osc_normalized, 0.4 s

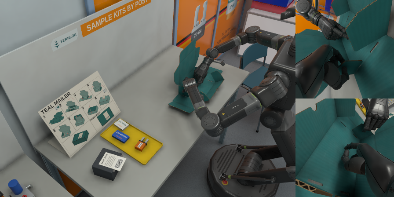R 487 -50 9, 14 3 -99, 3 100 4, 0, tips 33 78 94, 29 113 120, 5 40 64, -10 38 59, -22 37 55. L 509 132 51, 54 -8 -84, 2 100 -8, 0, tips 16 -37 105, 19 -51 108, 6 -45 63, -10 -43 56, -22 -42 51. Base. Camera -63 1311 1125, 45 -60 -66, -81 -58 -2

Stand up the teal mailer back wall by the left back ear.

[0.012, 0.002, 0.190, 0.096, 0.045, 0.019, 1.00, 0.000, 0.000, 0.000, -0.003, -0.015, 0.001, 0.000, 0.000, 0.000, 0.000, 0.000, 0.000, 0.000, 0.000, 0.000, 0.007, 0.004, -0.005, 0.000, 0.000, 0.000, 1.00, 0.000, 0.000, 0.000, 0.000, 0.000, 0.000, 0.000, 0.000, 0.000, 0.000, 0.000, 0.000, 0.000, 0.000, 0.000, 0.000, 0.000, 0.000]
